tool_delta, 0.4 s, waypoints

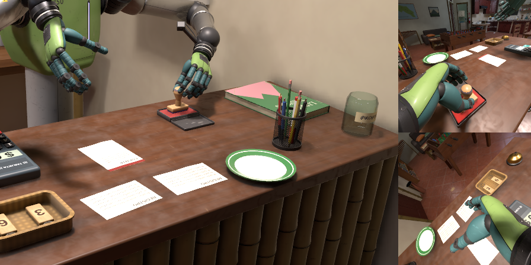R -202 384 1207, 84 54 6, -19 40 -90, 96, tips 15 -12 123, 21 106 124, 4 106 125, -13 107 122, -28 104 102. L -15 561 1603, -50 78 -38, -31 25 92, 48, tips 15 -16 124, 22 -78 125, 4 -78 125, -12 -79 122, -27 -81 109. Camera 644, 3 40 92, 100 -8 0

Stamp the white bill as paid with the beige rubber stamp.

R500500500 L500502501500500500478t500488500i499512500m500512500r500512500l500513500
